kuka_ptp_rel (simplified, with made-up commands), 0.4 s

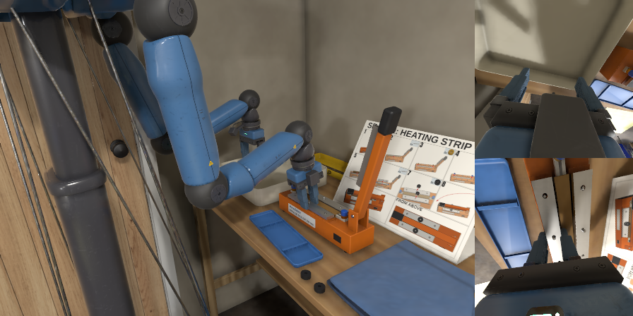R joints -8 0 105 -2 -97 101, 468 -171 862, 16 -1 -99, 99 -6 16, 28. L joints -12 10 103 0 -113 12, 478 134 913, 0 0 -100, 0 -100 0, 94. Torso joints 733. Base. Camera -166 -844 1347, 48 81 -34, 84 -53 -8

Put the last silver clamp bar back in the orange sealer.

R: PTP_REL {A1 0.11, A2 -0.19, A3 0.23, A4 0.08, A5 0.09, A6 -0.14}
R: GRIP(43.1)
